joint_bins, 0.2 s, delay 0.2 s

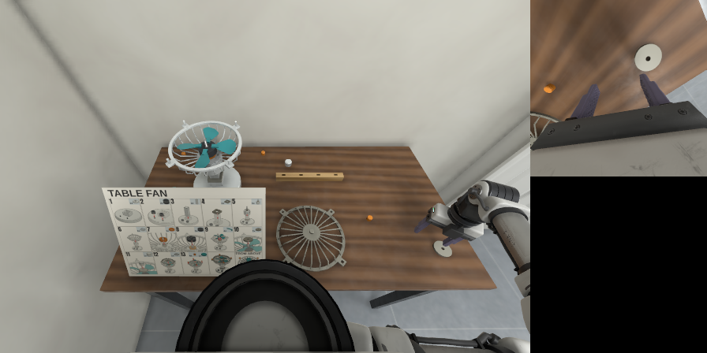R joints 101 88 -104 78 -89 77 9, 510 -529 69, 0 1 -100, -53 -85 0, 72. Torso joints 678. Base. Head 0 52. Camera 245 0 703, 62 0 -78, 0 -100 0

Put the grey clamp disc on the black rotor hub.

123 125 128 110 130 127 113 167 128 128 128 128 128 128
